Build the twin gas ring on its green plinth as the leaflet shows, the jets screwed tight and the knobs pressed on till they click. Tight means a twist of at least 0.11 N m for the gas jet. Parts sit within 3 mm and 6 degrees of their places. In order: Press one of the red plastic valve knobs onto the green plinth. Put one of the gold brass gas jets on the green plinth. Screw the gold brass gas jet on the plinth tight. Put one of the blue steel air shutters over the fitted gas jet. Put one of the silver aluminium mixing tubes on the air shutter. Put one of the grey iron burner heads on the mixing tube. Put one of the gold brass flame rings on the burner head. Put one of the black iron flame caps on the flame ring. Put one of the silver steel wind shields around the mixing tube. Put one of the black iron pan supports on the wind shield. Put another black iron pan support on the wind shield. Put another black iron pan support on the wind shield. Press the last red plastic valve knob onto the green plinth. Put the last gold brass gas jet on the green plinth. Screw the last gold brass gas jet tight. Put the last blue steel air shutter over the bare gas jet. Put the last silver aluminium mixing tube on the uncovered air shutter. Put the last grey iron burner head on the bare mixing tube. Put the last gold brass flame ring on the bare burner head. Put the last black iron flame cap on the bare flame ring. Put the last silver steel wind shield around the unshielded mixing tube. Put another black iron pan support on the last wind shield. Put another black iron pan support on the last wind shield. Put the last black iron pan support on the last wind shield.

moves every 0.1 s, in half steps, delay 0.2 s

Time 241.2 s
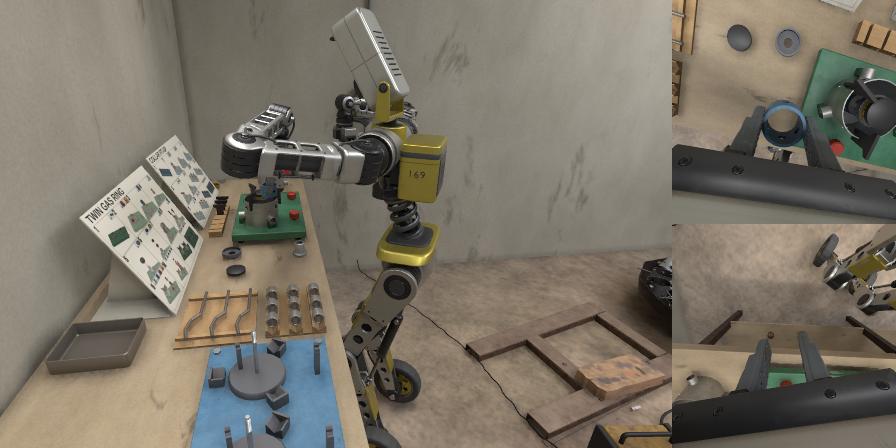C523 R512595630500600500541500409032e576556659 L452593522480598496482500598044e451550454

hold
B500500495
B500500486
B500500475
B500500466
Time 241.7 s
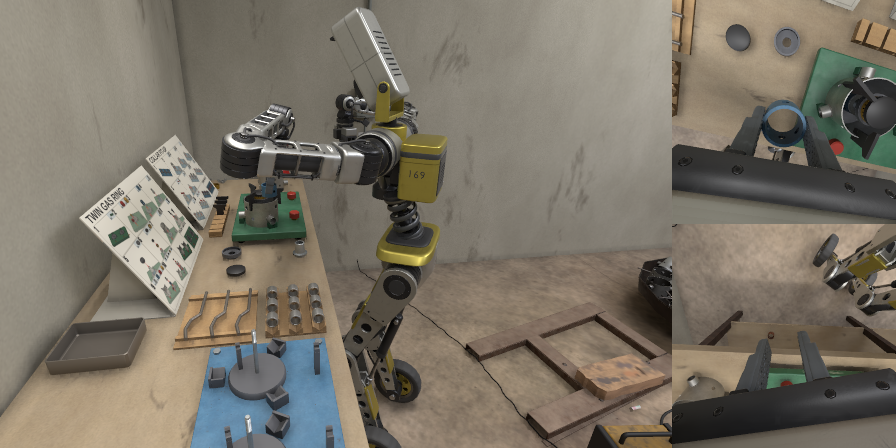C523 R513595630500600500540500408032e577556659 L452593524480598496482500598044e450550455

B500500456
R503500500 B500500448
L500498503 B500500440
B500500434
